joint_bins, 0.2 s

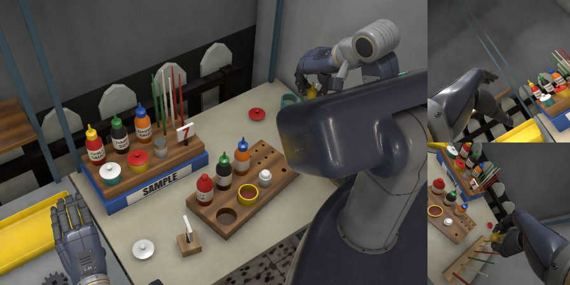R joints 92 49 -31 119 59 -114 -21, 308 -473 314, 0 -21 -98, 100 2 -1, 17, tips 15 29 124, 25 61 126, 6 60 125, -10 43 56, -22 42 51. L joints -46 -9 41 111 81 -24 -71, 508 79 254, 75 -43 -50, -43 25 -87, 96, tips 15 12 123, 21 -106 124, 4 -106 125, -13 -107 122, -28 -104 102. Torso joints 639. Base. Camera 2 336 1070, 39 -54 -75, -81 -59 0

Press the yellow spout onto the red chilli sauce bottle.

119 127 103 132 127 145 139 6 128 128 128 127 128 127 128 128 128 128 128 128 128 128 128 128 128 128 128 127 128 129 255 128 128 128 128 128 128 128 128 128 128 128 128 128 128 128 128 128 128 128
